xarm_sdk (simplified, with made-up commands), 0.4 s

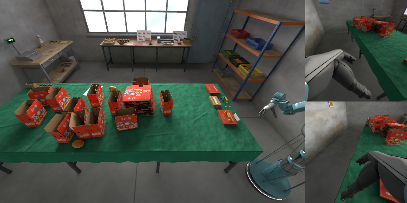R 421 -242 400, -10 61 -79, 98 -8 -18, 96, tips 15 -12 123, 21 104 125, 4 106 125. L 441 272 400, -6 -62 -78, -99 -7 14, 96, tips 15 12 123, 21 -106 124, 4 -106 125. Base. Camera 1548 567 1322, 0 -74 -67, -100 -1 1
right.set_servo_cartesian([420.9, -241.7, 400.1, -167.0, -36.2, 77.5])
right.set_gripper_position(850)
right.move_thumb(15.4, -12.2, 123.0)
right.move_index(21.0, 104.0, 124.8)
right.move_middle(3.8, 106.1, 125.4)
left.set_servo_cartesian([441.3, 272.2, 399.5, 170.1, -37.5, -79.9])
left.set_gripper_position(850)
left.move_thumb(14.9, 12.0, 122.5)
left.move_index(21.0, -105.8, 124.2)
left.move_middle(4.3, -106.4, 125.0)
base.move(0.0, 0.0, 0.0)

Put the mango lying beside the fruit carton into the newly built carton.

right.set_servo_cartesian([421.0, -242.4, 399.9, -167.0, -36.2, 77.5])
right.move_thumb(15.6, -12.7, 122.9)
right.move_index(21.1, 105.8, 124.1)
right.move_middle(3.8, 106.2, 125.3)
left.set_servo_cartesian([441.3, 271.5, 399.7, 170.2, -37.4, -79.9])
left.move_thumb(15.0, 12.6, 122.5)
left.move_index(20.9, -105.5, 123.9)
left.move_middle(4.3, -105.9, 124.7)
base.move(7.9, 21.4, -1.0)
